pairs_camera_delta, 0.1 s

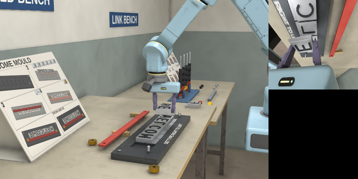R 79 60 1227, 0 98 19, -98 -4 22, 51. Camera 383, 0 -98 -19

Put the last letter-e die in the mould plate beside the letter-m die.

position x=-24 y=+10 z=-55 rotation rx=-0.1 ry=+2.1 rz=+0.4 grip=-10
